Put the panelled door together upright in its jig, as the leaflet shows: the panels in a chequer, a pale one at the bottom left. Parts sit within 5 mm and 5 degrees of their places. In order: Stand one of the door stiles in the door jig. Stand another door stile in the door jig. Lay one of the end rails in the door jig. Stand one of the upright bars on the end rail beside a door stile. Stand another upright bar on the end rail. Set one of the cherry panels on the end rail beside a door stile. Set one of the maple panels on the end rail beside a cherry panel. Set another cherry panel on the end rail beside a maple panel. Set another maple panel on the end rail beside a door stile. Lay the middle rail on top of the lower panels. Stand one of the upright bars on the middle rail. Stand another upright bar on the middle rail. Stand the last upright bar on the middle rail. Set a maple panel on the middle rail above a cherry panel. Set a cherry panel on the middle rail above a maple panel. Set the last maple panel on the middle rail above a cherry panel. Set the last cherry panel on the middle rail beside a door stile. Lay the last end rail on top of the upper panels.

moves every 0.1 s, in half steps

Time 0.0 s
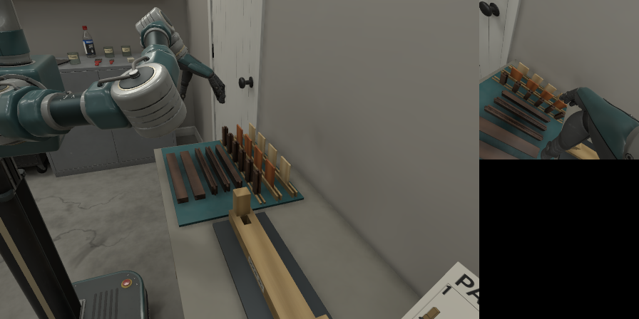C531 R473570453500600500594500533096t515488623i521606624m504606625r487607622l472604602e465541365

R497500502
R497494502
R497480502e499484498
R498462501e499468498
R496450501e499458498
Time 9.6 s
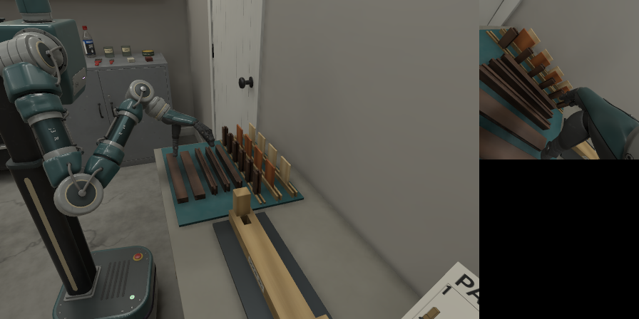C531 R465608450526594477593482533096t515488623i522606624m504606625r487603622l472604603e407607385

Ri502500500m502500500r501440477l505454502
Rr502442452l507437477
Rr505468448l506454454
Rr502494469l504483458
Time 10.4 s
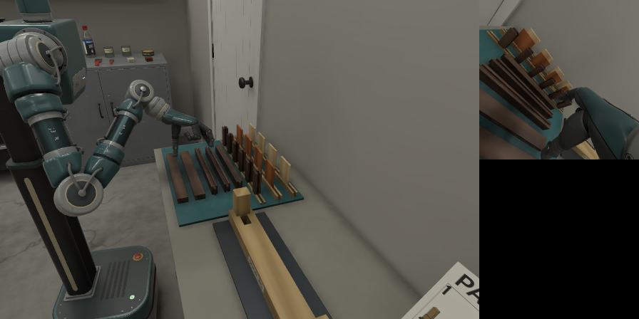C531 R465608450526594477593482533096t515490624i523601625m506604625r490540566l478539560e407607385

R475518512t500511501i501486501m500488500r500500499
R461528517t500512500i501489500m500488500
R452534518t500512500i500489500m500488500
R449538518t500512500i500489500m500488500
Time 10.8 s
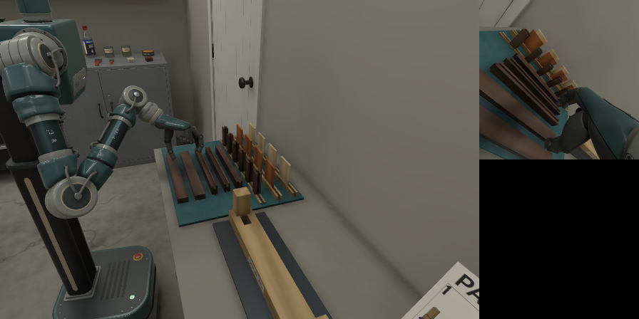C531 R458614453526594477593482533065t515506624i524584626m506588625r490540566l478539559e402609385

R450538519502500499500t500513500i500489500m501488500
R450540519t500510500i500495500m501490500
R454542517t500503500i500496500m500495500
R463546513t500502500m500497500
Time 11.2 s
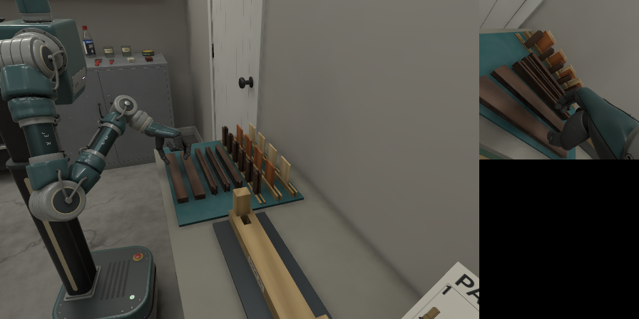C531 R448622456526594478593482533046t515516624i524576626m506577625r490540566l478539559e393612385

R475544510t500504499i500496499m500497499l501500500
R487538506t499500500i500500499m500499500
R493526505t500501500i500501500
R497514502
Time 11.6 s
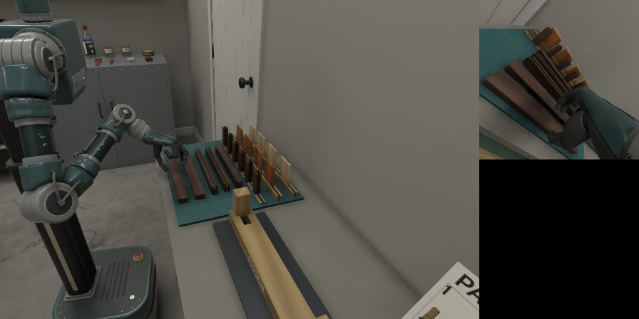C531 R446629457526594477593482533043t515518624i524575625m506575625r490540566l479539559e388612384

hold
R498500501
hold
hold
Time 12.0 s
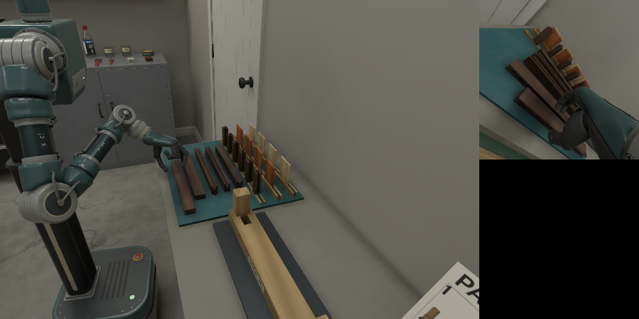C531 R446629457526594478593482533043t515518624i524576625m506576625r490540566l479539559e388612384

hold
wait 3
R505498489502498503500e507486478
R511498473505498504500e509476460
R524500450508500509500e508458434
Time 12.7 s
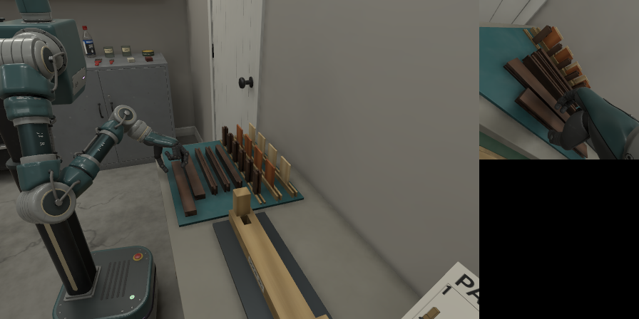C531 R447629456525594479593483533043t515518624i524576625m506576625r490540566l479539559e389610380

R530502434511500512500
R536498422513500515500
R534498419515498514500
R537496419515498514500
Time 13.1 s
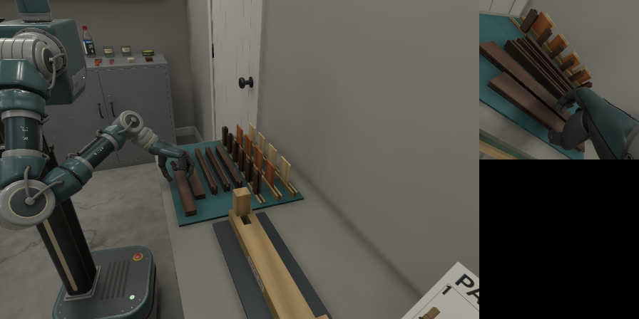C531 R454630441516598487594489533043t515518624i524576625m506576625r490540566l479539559e390597363

R535498420515498514500
R535498423513500515500
R533498427512500514500
R530500434512500511500
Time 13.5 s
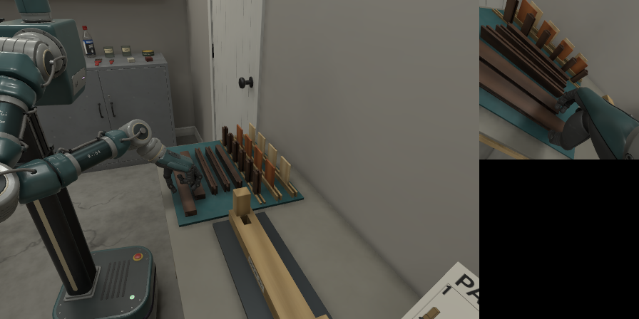C531 R460630427507600495594495533043t515518624i524576625m506576625r490540566l479539559e390577349

R525506441511498509500e507408461
R516518460507500507500
R510530479503500505500
R501534494
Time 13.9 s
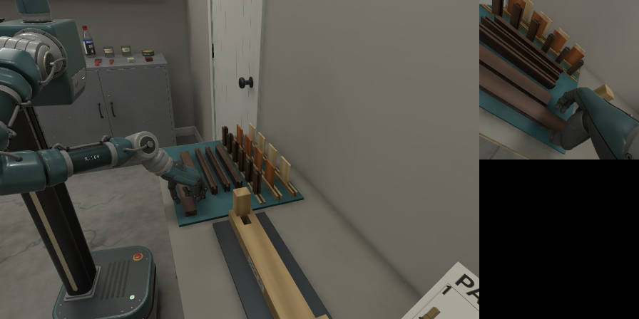C531 R464632417500600502594499533043t515518624i524576625m506576625r490540566l479539559e391566344

R500528500
R497516502
hold
hold
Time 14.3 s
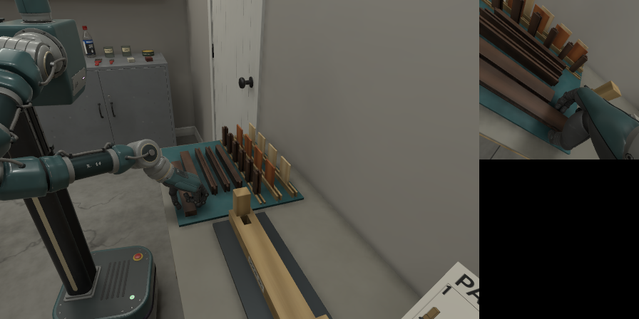C531 R465637417500600502594500534043t515518624i524576625m506576625r490540566l479539559e390569345

hold
Rt500504500i500495500m500495500
hold
Rt500504500i500495500m500495500
Rt500504500i500495500m500495500
